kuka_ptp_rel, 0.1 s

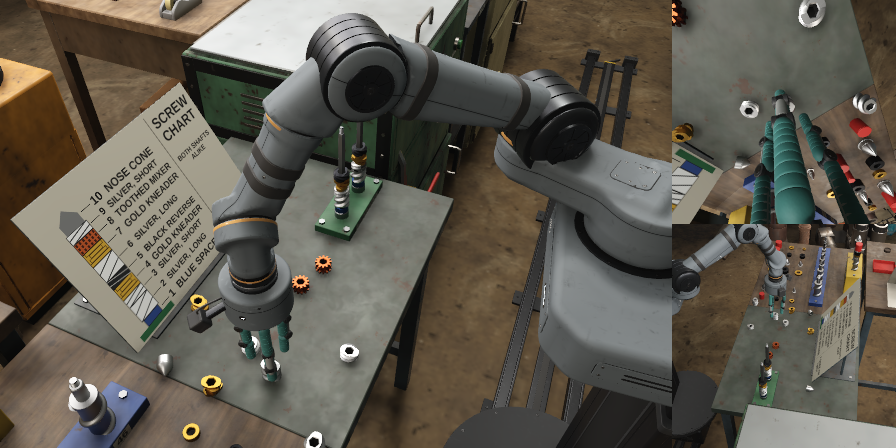R joints 22 -58 58 94 -8 33 116, 529 176 55, -1 0 -100, -100 -3 1, 48. Torso joints 820. Base. Camera 265 612 841, 23 -67 -70, -95 -32 -1

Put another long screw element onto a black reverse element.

PTP_REL {A1 -0.06, A2 0.12, A3 1.06, A4 -0.38, A5 0.23, A6 -0.82, A7 0.15}
